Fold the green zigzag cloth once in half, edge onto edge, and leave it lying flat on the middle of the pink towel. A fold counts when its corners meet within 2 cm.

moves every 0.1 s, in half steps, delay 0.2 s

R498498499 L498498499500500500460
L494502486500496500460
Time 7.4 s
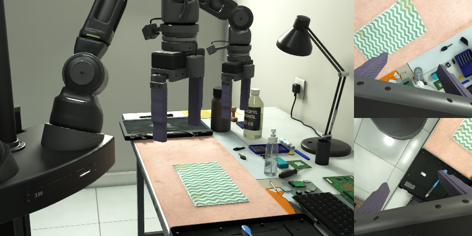C516 R502561447500600500552500586110e419481438 L542581556500600500552500586110e463481559

L487506465500490500460
L481514443500484500460
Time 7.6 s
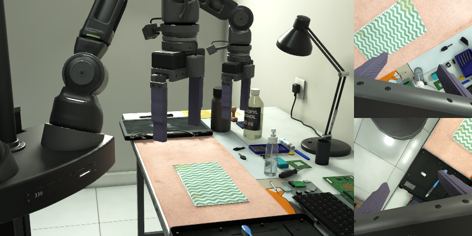C516 R502561447500600500552500586110e419481438 L542582556500600500551500586109e463481559

L476522423500478500468
L473530411500472500500
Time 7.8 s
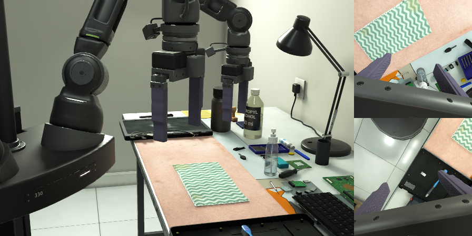C516 R502561447500600500552500586110e419481438 L540583551500600500547500588092e463481558

R496500499 L470536406500468500500
L470542408498466499500
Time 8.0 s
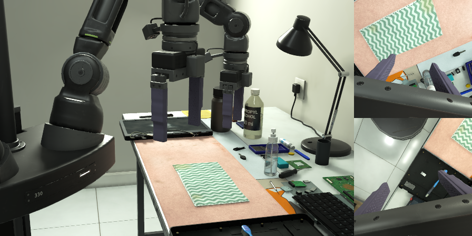C516 R502561447500600500552500586110e419481438 L538586542499600500539500592074e463481558

L473548413498464499500
L476552424498464499500
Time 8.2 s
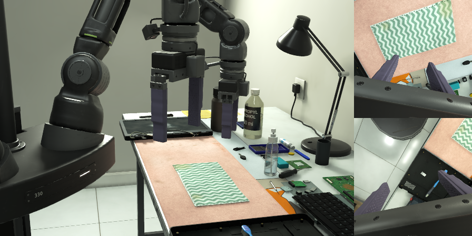C516 R502561447500600500552500586110e419481438 L535591531500600500526500596064e465481556

R498498499 L479556434498464499500
L482558447500464500500
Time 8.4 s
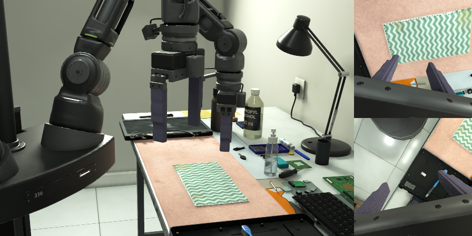C516 R502561447500600500552500586110e419481438 L532596522500600500513500599064e468481555

L485560458500464500500
L488558470499468498500
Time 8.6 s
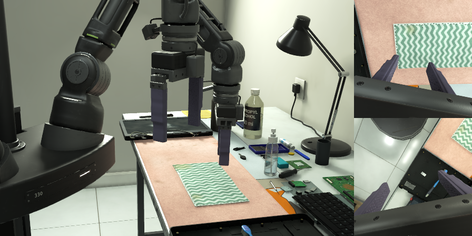C516 R502561447500600500552500586110e419481438 L530603515500600500499500600064e472483552

L493552481499474498500
L496546491498484499500
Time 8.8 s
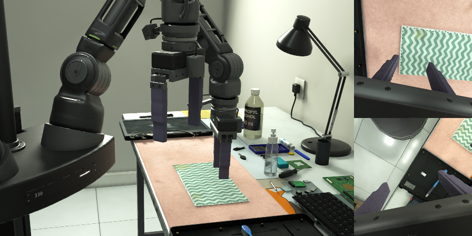C516 R502561447500600500552500586110e419481438 L528610511500600500486500599064e477485549

L497540495
L499524498
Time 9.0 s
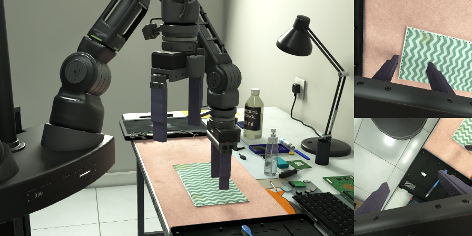C516 R502561447500600500552500586110e419481438 L528616509500600500477500597064e481487547

L497508497
L496500499
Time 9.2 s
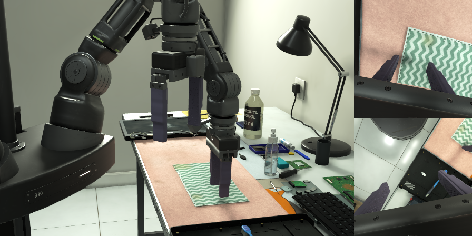C516 R502561447500600500552500586110e419481438 L528620509500600499476501597064e484489546

hold
hold
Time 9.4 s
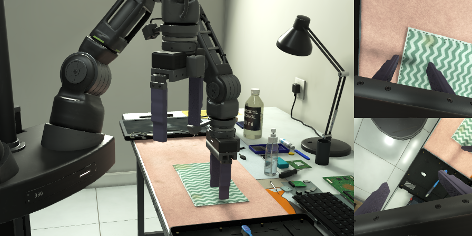C516 R502561447500600500552500586110e419481438 L528621509500600499476501597064e485489545

hold
hold
L496496499
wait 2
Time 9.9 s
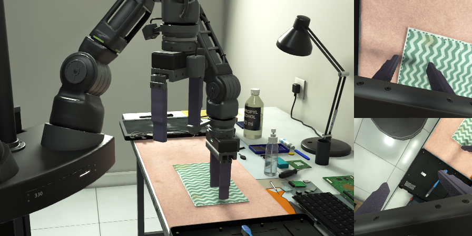C516 R502561447500600500552500586110e419481438 L528621509500600499476501597064e485489545

hold
L498500499
L501504498
L501508498
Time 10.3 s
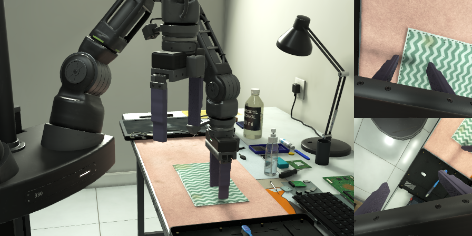C516 R502561447500600500552500586110e419481438 L528621509500600499476501597064e484489545

L501508498
L501508498
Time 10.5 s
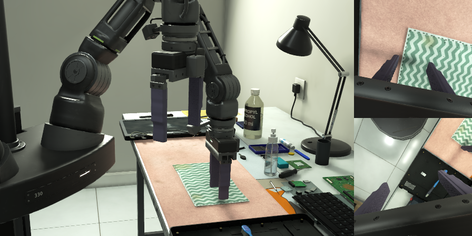C516 R502561447500600500552500586110e419481438 L528621508500600499476501597064e485489545

L501508498
L498508499
